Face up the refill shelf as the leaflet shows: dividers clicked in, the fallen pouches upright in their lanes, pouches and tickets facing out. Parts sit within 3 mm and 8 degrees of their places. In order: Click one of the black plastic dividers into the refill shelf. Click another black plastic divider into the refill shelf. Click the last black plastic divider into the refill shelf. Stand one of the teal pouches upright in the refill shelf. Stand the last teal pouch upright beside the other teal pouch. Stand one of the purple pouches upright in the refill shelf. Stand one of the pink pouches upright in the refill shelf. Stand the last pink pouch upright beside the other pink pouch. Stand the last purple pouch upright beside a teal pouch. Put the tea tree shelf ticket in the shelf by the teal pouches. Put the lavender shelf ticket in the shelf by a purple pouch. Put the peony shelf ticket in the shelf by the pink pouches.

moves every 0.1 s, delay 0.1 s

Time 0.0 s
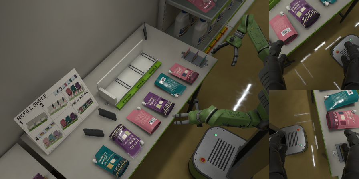C556 R641801515455577454430501571126t518426647i518574647m482574647r482426647e691761470 L572801409478588543597514521126t518574647i518426647m482426647r482574647e658773393

hold
L500500499
L499501498499500501500
R501500499 L497503495497501502500
R501499499 L495505492494502504500
L492506489492503505500
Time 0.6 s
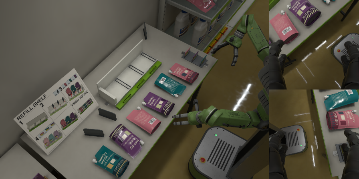C556 R641801515455577454430501571126t518426647i518574647m482574647r482426647e691761470 L571802407477588541597517519126t518574647i518426647m482426647r482574647e658773393

L490508486490503506500
L487509483487504508500
L485509480484505509500
L482507478482507510500
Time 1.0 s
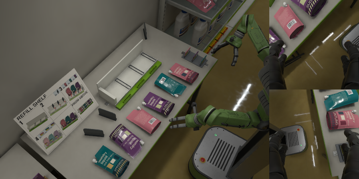C556 R641801515455577454430501571126t518426647i518574647m482574647r482426647e691760470 L566806401470591527595529510126t518574647i518426647m482426647r482574647e658773392

L479505476481508512500
L477502475479509513500e503495497
L474498474476510514500e503494496
L471493474474512516500e503495495
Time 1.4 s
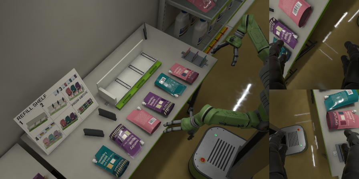C556 R641801515455577454430501571126t518426647i518574647m482574647r482426647e691760470 L556808390456590506589544488126t518574647i518426647m482426647r482574647e658772391

L468487476472513517500e502498495
L464478478470514519500e500497495
L460469481468516520500e498497496
L459459485465517521500e496497496
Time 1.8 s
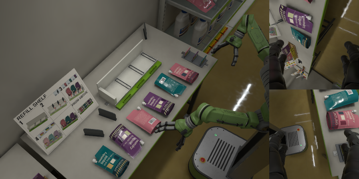C556 R641801515455577454430501571126t518426647i518574647m482574647r482426647e691760470 L541801380434573483571551451126t518574647i518426647m482426647r482574647e657771389

L457448490463517522500e493498497
L457438497461516524500e490498498
L458427504458516525500e487498499
L463420513455516526500e484500500
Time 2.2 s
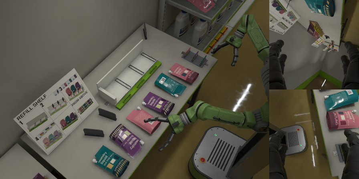C556 R641801515455577454430501571126t518426647i518574647m482574647r482426647e691760470 L522777376411535471540531414126t518574647i518426647m482426647r482574647e654770388

L468416522452516526500e482499501
L475416532451515526500e480498502
L483419542450514526500e478497502
L490427552448513526500e477497502
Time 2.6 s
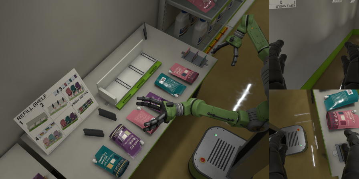C556 R641801515455577454430501571126t518426647i518574647m482574647r482426647e691760470 L510746385402490483519483403126t518574647i518426647m482426647r482574647e646769388

L497440559448512524500e476497502
L502455564448512522500e477496502
L505468565448512522500e477495502
L507484563448511520500
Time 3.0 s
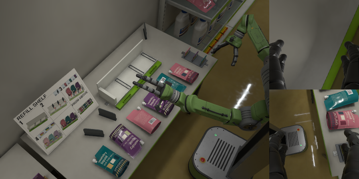C556 R641801515455577454430501571126t518426647i518574647m482574647r482426647e691760470 L508718414414457526522421443126t518574647i518426647m482426647r482574647e636767389

L508498559449511519500
L508512552450510517500
L507522543451510515500e480490502
L506529534453510513500e481488501
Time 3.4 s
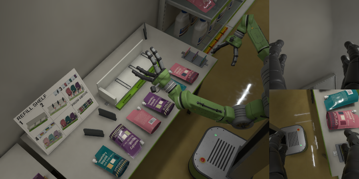C556 R641801515455577454430501571126t518426647i518574647m482574647r482426647e691760470 L511719439431471566542409504126t518574647i518426647m482426647r482574647e627765390

L505534523455509511500e482489501
L503537513457509510500e483490501
L502537504459508508500
L501536496462508506500
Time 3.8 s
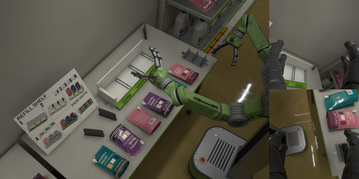C556 R641801515455577454430501571126t518426647i518574647m482574647r482426647e691760470 L513735449442508581559436549126t518574647i518426647m482426647r482574647e620761391

L501534489465507504500
L500530484467506503500
L500526481470506502500
L501521480474505502500
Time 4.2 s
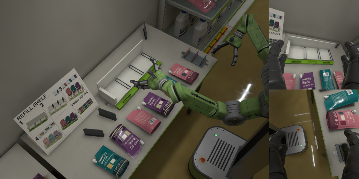C556 R641801515455577454430501571126t518426647i518574647m482574647r482426647e691760470 L513751444448544573568470567126t518574647i518426647m482426647r482574647e615758391

L501518479477504501500e494490501
L501514481481503500500
L502511483484503499500
L502508486487502500500
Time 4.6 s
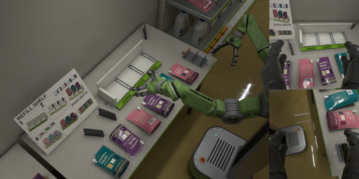C556 R641801515455577454430501571126t518426647i518574647m482574647r482426647e691760470 L513759435451564559572492569126t518574647i518426647m482426647r482574647e612754391

L501505489491501500500
L501503493494501499500
hold
L501499499
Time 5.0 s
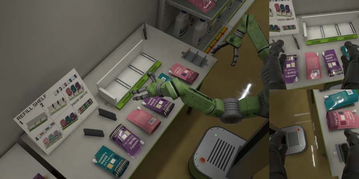C556 R641801515455577454430501571126t518426647i518574647m482574647r482426647e691760470 L513761431453571552574500567126t518574647i518426647m482426647r482574647e611753392

hold
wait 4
L502498499
hold
hold
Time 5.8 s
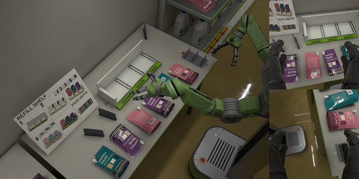C556 R641801515455577454430501571126t518426647i518574647m482574647r482426647e691760470 L513761431453571552574500567126t518574647i518426647m482426647r482574647e610753392

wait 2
R501501500501499500500
R502503501502498499500
R503504503504497498500
R503506505507496496500
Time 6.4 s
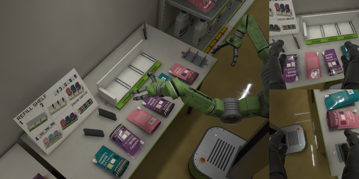C556 R641801515456577455429501570126t518426647i518574647m482574647r482426647e691760470 L513761431453571552574500567126t518574647i518426647m482426647r482574647e610753392

R504508508510494495500
R505510510511492494500
R505511513513491494500e500498502
R504510516516490493500e500499501
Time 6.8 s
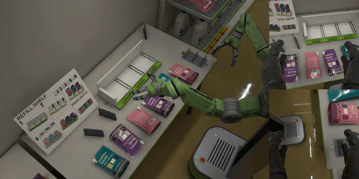C556 R642805518465586462423497564126t518426647i518574647m482574647r482426647e691761471 L513761431453571552574500567126t518574647i518426647m482426647r482574647e610753392

R503509520519489492500e500500501
R501507525521487492500e499500502
R499504529523485492500e499499502
R496500533525484492500e499499502
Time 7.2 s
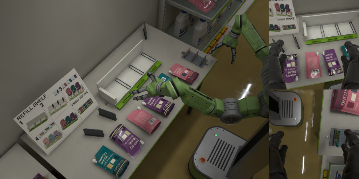C556 R644810527480596481413492549126t518426647i518574647m482574647r482426647e691760472 L513761431453571552574500567126t518574647i518426647m482426647r482574647e610753392

R491494537528483493500e499499501
R484487539530482494500e498499501
R477479540532480494500e498499501
R468470540534479496500e498498501
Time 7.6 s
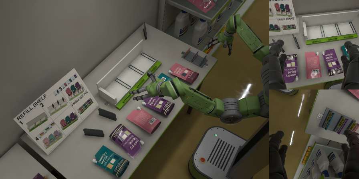C556 R640808544492598515403489521126t518426647i518574647m482574647r482426647e690760473 L513761431453571552574500567126t518574647i518426647m482426647r482574647e610753392

R459461536536478498500e497499501
R451452530537477499500e497500500
R442442521538475500500e497500500
R436434511539474502500e497499499
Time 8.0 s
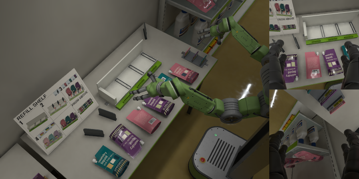C556 R623792561485580558401493484126t518426647i518574647m482574647r482426647e688759474 L513761431453571552574500567126t518574647i518426647m482426647r482574647e610753392

R446437505540475499500e501501497
R474452513541478490500e507504494
R507472525542483477500e514506491
R527487529543486468500
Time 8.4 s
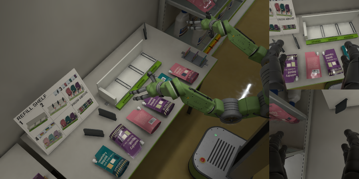C556 R602767567463541583414518453126t518426647i518574647m482574647r482426647e688759473 L513761431453571552574500567126t518574647i518426647m482426647r482574647e610753392

R530496522542487463500
R523497512541487461500
R507482502541486465500
R486453494543484474500
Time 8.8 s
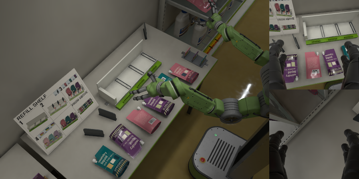C556 R611762576457509590449580468126t518426647i518574647m482574647r482426647e695761468 L513761431453571552574500567126t518574647i518426647m482426647r482574647e610753392

R471430485543482481500
R465424476543481484500
R466434469542482483500
R467452463539482481500e488500513
